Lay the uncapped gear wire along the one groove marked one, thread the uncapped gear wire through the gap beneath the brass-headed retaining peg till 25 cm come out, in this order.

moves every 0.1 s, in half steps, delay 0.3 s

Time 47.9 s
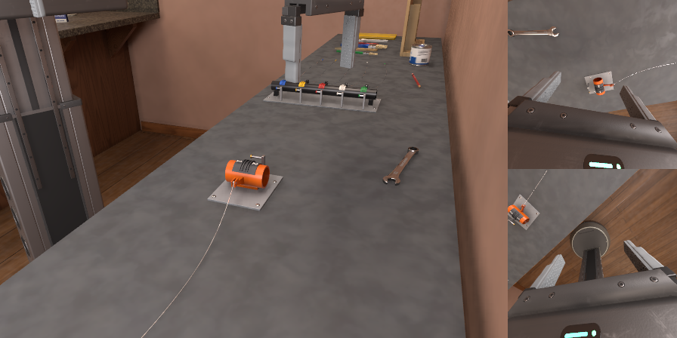C527 R424514378500600500425500434110e385437331 L527536397500600500425500434110e529457456

hold
L491506492500508500500
L474518481500520500500e488492480
L459530468500528500500e479486463
L450536460500530500460e471486451
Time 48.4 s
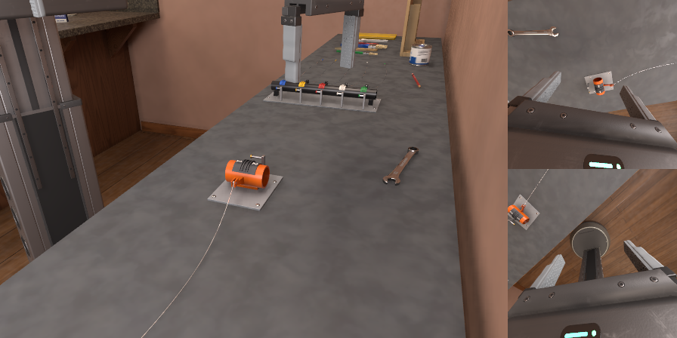C527 R424514378500600500425500434110e385437331 L526536397500600500424500435110e529457456

L441544455500530500460e469500447
L438550452500530500460e467518443
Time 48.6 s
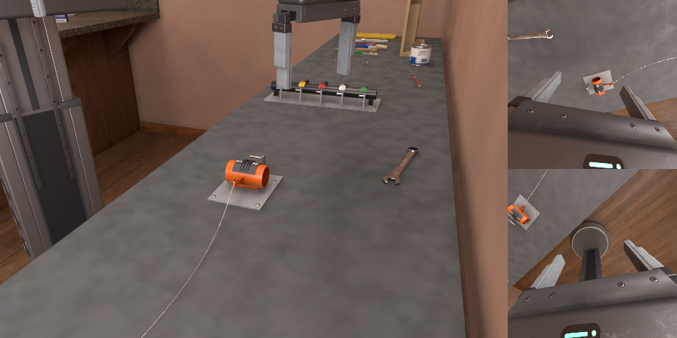C527 R424514378500600500425500434110e385437331 L524539395500600500419500441110e528457454

L435558447500532500460e462534436
L435562447500532500460e458540435
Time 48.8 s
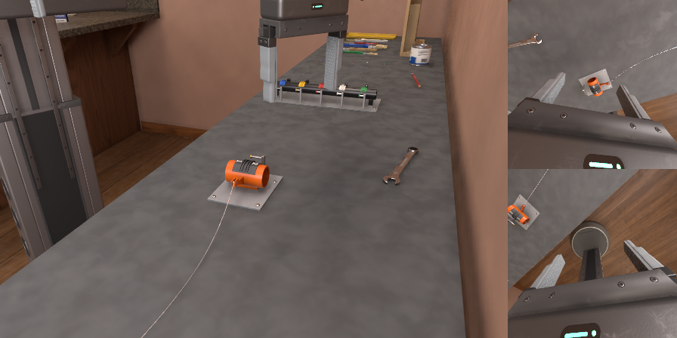C527 R424514378500600500425500434110e385437331 L516544389500600500412500453082e523455446

L436564448499530502500e454540437
L439562451497530500500
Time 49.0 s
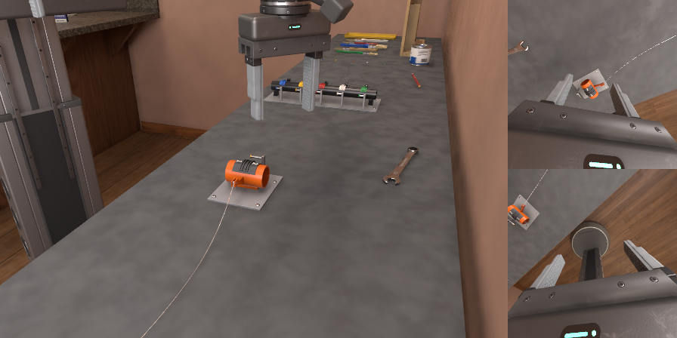C527 R424514378500600500425500434110e385437331 L509550383500600501407500464066e519459439

L441564455498530499500
L449562461500530500500
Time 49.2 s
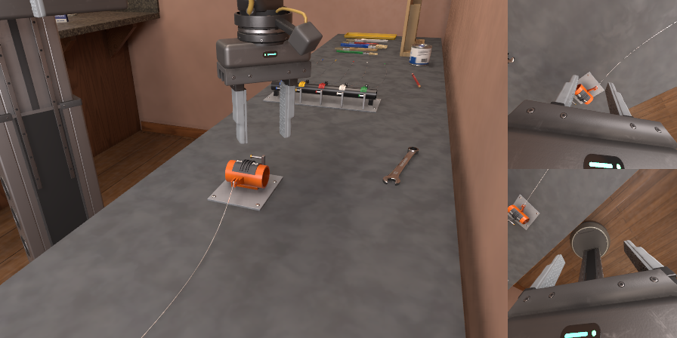C527 R424514378500600500425500434110e385437331 L503557378500600501403500474037e514463432

L458560466500530500500
L465556470497530500500
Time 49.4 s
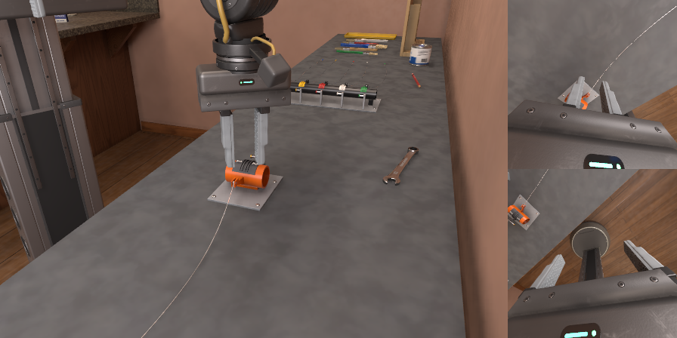C527 R424514378500600500425500434110e385437331 L496564373500600500401500486030e509468427

L471552478497530500500
L479548485500530500500
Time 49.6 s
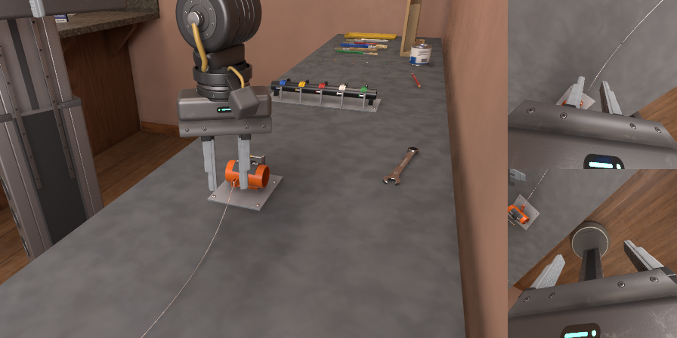C527 R424514378500600500425500434110e385437331 L491570369500600501400500497030e504472422

L486540488500530500500
L492532494498530499500
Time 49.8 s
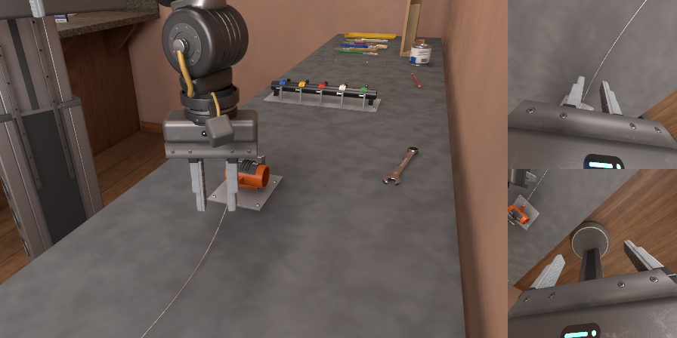C527 R424514378500600500425500434110e385437331 L488576367500600500400500508030e500476419

L497520497498522499500
L497508500500510500500
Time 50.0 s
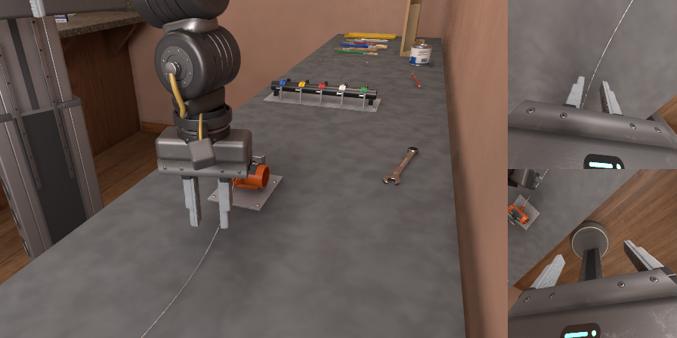C527 R424514378500600500425500434110e385437331 L487580366500600501401500517030e498478418

hold
L500500500
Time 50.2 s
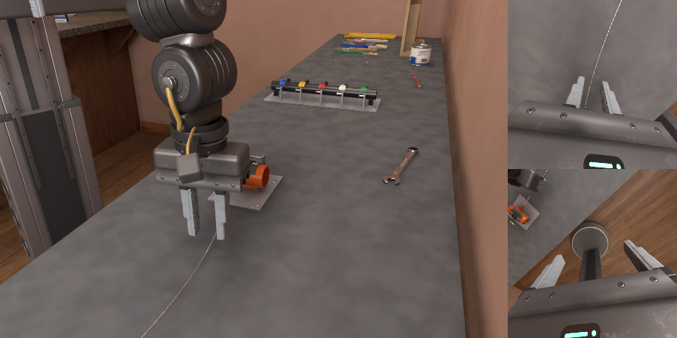C527 R424514378500600500425500434110e385437331 L486583365500600500404500528030e496481417

hold
hold
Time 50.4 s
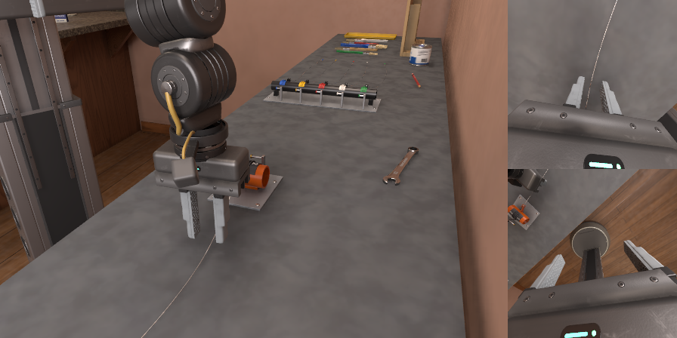C527 R424514378500600500425500434110e385437331 L486584365500600500404500529030e495481417

L502508501
L504522501500502500500
L503526500
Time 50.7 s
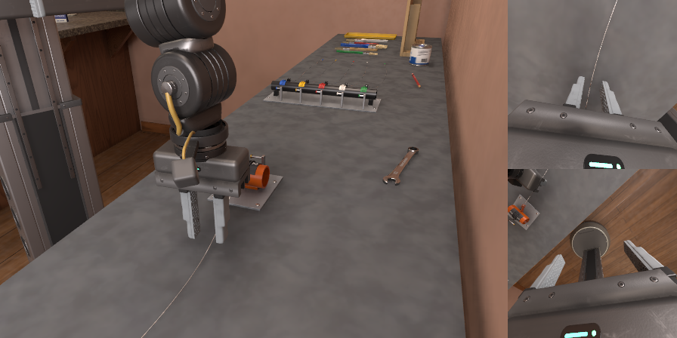C527 R424514378500600500425500434110e385437331 L486584365500600500404500529030e495481416

L501520498
L500512500
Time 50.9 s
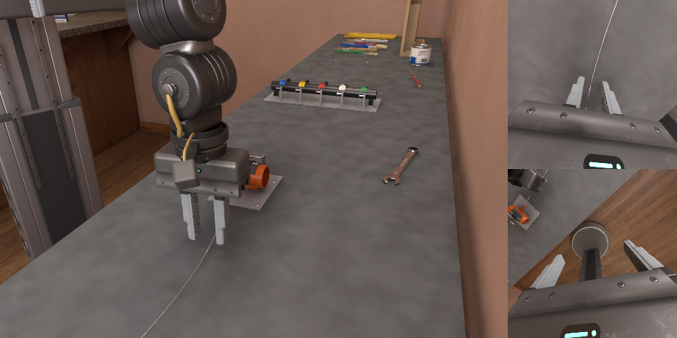C527 R424514378500600500425500434110e385437331 L486586365500600500404500530030e495483416

L502506501
hold
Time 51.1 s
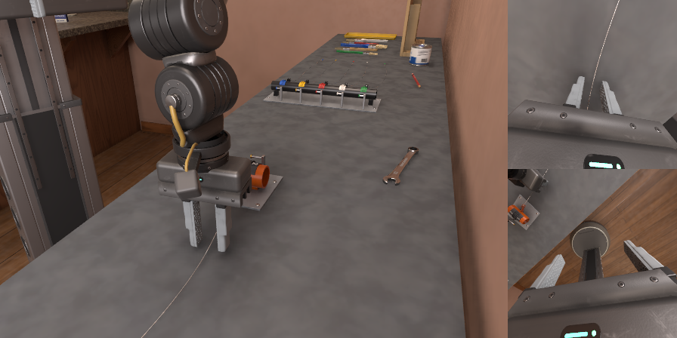C527 R424514378500600500425500434110e385437331 L486588365500600500405500530030e494484416

hold
L500500500500500500470
